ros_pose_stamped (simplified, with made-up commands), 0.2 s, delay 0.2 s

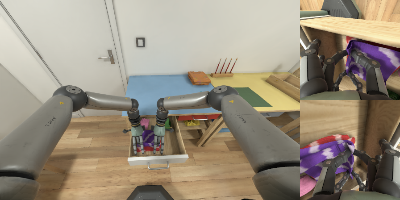R 438 -57 710, -44 15 -89, -90 -4 44, 0, tips 0 -5 145, 23 77 145, 0 12 146, -23 78 145. L 440 56 710, -44 -16 -88, 90 -4 -44, 0, tips 0 11 144, 23 -78 145, 0 -7 147, -23 -77 145. Base. Camera 139 -2 1412, 72 -2 -69, -3 -100 0
right_pose: {position: {x: 0.4384, y: -0.0568, z: 0.7103}, orientation: {x: 0.687, y: -0.686, z: -0.214, w: 0.103}}
right_gripper: {position: 0.0000}
right_thumb: {thumb_x: 0.0000, thumb_y: -0.0055, thumb_z: 0.1446}
right_index: {index_x: 0.0230, index_y: 0.0774, index_z: 0.1449}
right_middle: {middle_x: 0.0000, middle_y: 0.0118, middle_z: 0.1457}
right_ring: {ring_x: -0.0230, ring_y: 0.0777, ring_z: 0.1454}
left_pose: {position: {x: 0.4398, y: 0.0565, z: 0.7103}, orientation: {x: -0.687, y: -0.686, z: 0.217, w: 0.104}}
left_gripper: {position: 0.0003}
left_thumb: {thumb_x: 0.0000, thumb_y: 0.0107, thumb_z: 0.1439}
left_index: {index_x: 0.0230, index_y: -0.0779, index_z: 0.1451}
left_middle: {middle_x: 0.0000, middle_y: -0.0074, middle_z: 0.1468}
left_ring: {ring_x: -0.0230, ring_y: -0.0770, ring_z: 0.1451}
base: {forward: 0.0000, left: 0.0000, turn_left: 0.000}

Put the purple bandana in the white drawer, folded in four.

right_pose: {position: {x: 0.4384, y: -0.0569, z: 0.7104}, orientation: {x: 0.687, y: -0.687, z: -0.214, w: 0.104}}
right_gripper: {position: 0.0189}
right_thumb: {thumb_x: 0.0000, thumb_y: -0.0229, thumb_z: 0.1456}
right_index: {index_x: 0.0230, index_y: 0.0994, index_z: 0.1316}
right_middle: {middle_x: 0.0000, middle_y: 0.0209, middle_z: 0.1469}
right_ring: {ring_x: -0.0230, ring_y: 0.0958, ring_z: 0.1349}
left_pose: {position: {x: 0.4399, y: 0.0564, z: 0.7115}, orientation: {x: -0.687, y: -0.686, z: 0.217, w: 0.104}}
left_gripper: {position: 0.0184}
left_thumb: {thumb_x: 0.0000, thumb_y: 0.0228, thumb_z: 0.1449}
left_index: {index_x: 0.0230, index_y: -0.0981, index_z: 0.1330}
left_middle: {middle_x: 0.0000, middle_y: -0.0205, middle_z: 0.1469}
left_ring: {ring_x: -0.0230, ring_y: -0.0984, ring_z: 0.1328}
